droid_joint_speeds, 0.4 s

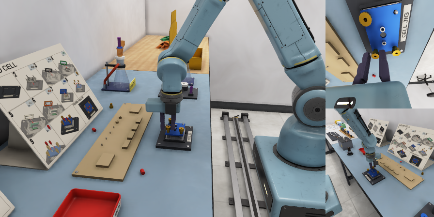R joints 13 27 16 125 -24 35 -88, 463 -7 60, -1 -1 -100, -100 -6 1, 21. Torso joints 461. Base. Camera 382 765 459, 13 -91 -40, -99 -14 1

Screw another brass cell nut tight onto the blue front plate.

[0.45, 0.09, 0.52, -0.01, -0.54, 0.10, -1.67, 0.71, 0.000, 0.000, 0.000, 0.000]
